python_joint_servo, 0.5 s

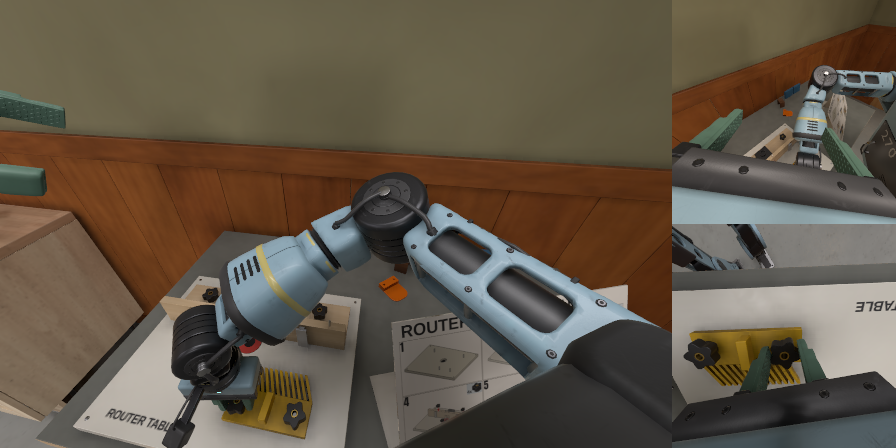R joints 104 -4 -116 93 -87 63 -65, 344 78 60, 0 0 -100, 33 94 0, 37. L joints 85 44 -26 112 -71 78 -17, 401 141 526, 25 -88 -40, -96 -17 -21, 110. Torso joints 510. Base. Camera 105 -29 592, 77 -28 -57, -34 -94 0
right.servo_j([1.811, -0.075, -2.028, 1.629, -1.520, 1.104, -1.132])
right.gripper.move(0.037)
left.servo_j([1.488, 0.776, -0.450, 1.951, -1.235, 1.357, -0.296])
left.gripper.move(0.110)
torso.move(0.510)
base.move(0.000, 0.000, 0.000)

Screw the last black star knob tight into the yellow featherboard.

right.servo_j([1.825, -0.080, -2.049, 1.631, -1.502, 1.082, -0.024])
right.gripper.move(0.034)
left.servo_j([1.488, 0.775, -0.453, 1.952, -1.238, 1.356, -0.294])
